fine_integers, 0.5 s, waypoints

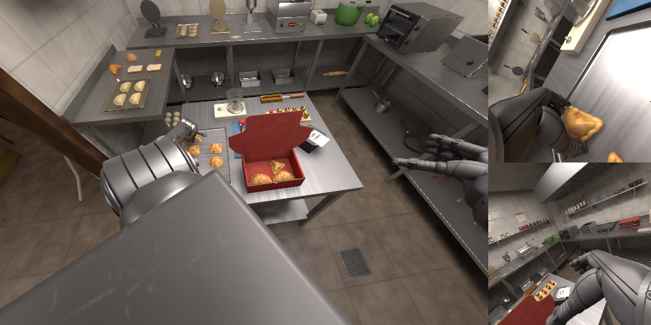R 447 -6 486, 19 87 -45, 98 -20 3, 81, tips 13 -10 103, 18 89 104, 3 90 105, -11 90 102, -24 88 86. L 292 736 18, -17 17 -97, -64 -77 -2, 63, tips 12 -3 105, 18 -84 106, 3 -73 105, -10 -75 102, -23 -80 90. Base. Head 50 56. Camera 98 55 713, 36 43 -83, 77 -64 0
44698,-571,48609,-17213,-14300,-10891,8060,1252,-1035,10329,1775,8899,10427,330,8962,10528,-1055,8990,10218,-2365,8785,8576,29208,73616,1794,-28421,10149,3366,6254,1190,-336,10500,1778,-8411,10586,291,-7288,10468,-1015,-7542,10244,-2262,-7968,8989,0,0,0,8747,9781

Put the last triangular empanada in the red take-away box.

44657,-531,48634,-17218,-14302,-10884,8060,1252,-1034,10329,1776,8898,10428,330,8961,10528,-1056,8989,10218,-2365,8784,8576,28293,66636,7010,-27008,12849,3136,4691,1228,-981,10510,1752,-8292,10660,304,-7184,10449,-1015,-7562,10243,-2291,-7621,9086,3,7,3,8741,9778
